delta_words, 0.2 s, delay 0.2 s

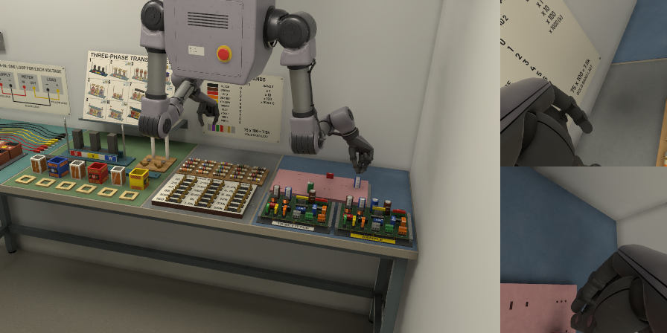R 446 791 1692, 4 90 -44, 80 23 55, 0, tips 14 40 124, 21 55 125, 5 53 125, -11 40 66, -27 38 59. L -152 688 1898, 0 100 0, -83 0 -56, 22, tips 15 -21 124, 23 -72 125, 5 -44 74, -11 -40 66, -27 -38 59. Base. Camera 844, 1 42 91, 100 -3 0

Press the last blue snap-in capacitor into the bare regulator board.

R left 2 up 11 near 6 tipaway 3 ccw 7 tipleft 3 open 17t500489500i501510500m500511500r499500500l500500500 L right 0 open 1t500501500i499501500m500500500r500500500l500500500 B500500500
